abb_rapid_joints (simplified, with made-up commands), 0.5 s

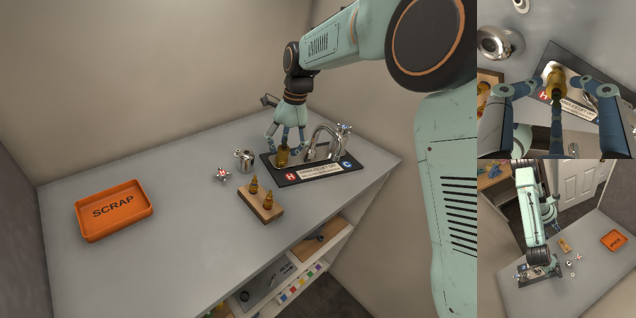R joints 25 24 84 5 63 81, 480 -221 74, 0 0 -100, -30 -95 0, 50, tips 0 -33 147, 29 16 147, -29 17 147. Torso joints 166. Base. Camera 122 237 490, 60 -48 -64, -59 -80 5
MoveAbsJ [24.9,23.6,83.9,5.3,62.7,80.8], v10, fine, tool0;
g_MoveTo 50.1;
Set_thumb [0.0,-33.3,146.9];
Set_index [28.5,16.5,146.7];
Set_middle [-28.6,16.6,146.8];
Set_torso [165.7];
Set_base [0.0,0.0,0.0];

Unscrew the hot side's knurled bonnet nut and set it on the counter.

MoveAbsJ [24.8,23.9,84.4,5.4,61.7,80.8], v20, fine, tool0;
g_MoveTo 29.0;
Set_thumb [0.0,-21.4,146.9];
Set_index [19.3,11.0,146.7];
Set_middle [-19.2,11.0,146.8];
